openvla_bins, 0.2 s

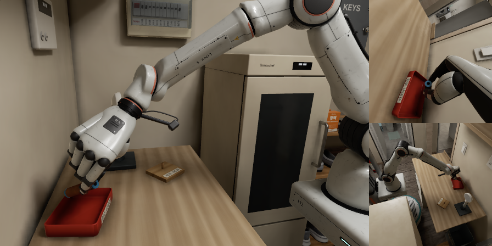R -232 147 588, -52 79 33, -19 27 -94, 6, tips 23 46 176, 23 83 178, 9 64 89, -14 61 79, -31 59 72. Base. Camera 419, 3 -96 -28

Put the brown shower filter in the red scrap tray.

122 142 139 128 128 128 0 128 128 128 128 128 128 128 128 128 128 128 128 128 128 128 128 128 128
